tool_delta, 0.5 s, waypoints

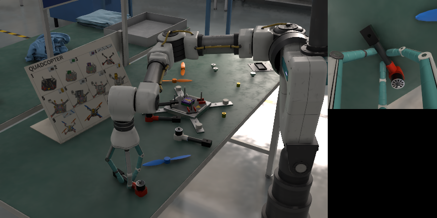R -118 804 973, 0 100 0, 96 0 -29, 23, tips 0 -19 199, 13 8 197, -17 11 200. Base. Camera 817, 0 49 87, 100 0 0

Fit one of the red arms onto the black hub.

R507506390500500511485t500503499i491495497m506501499 B500500500
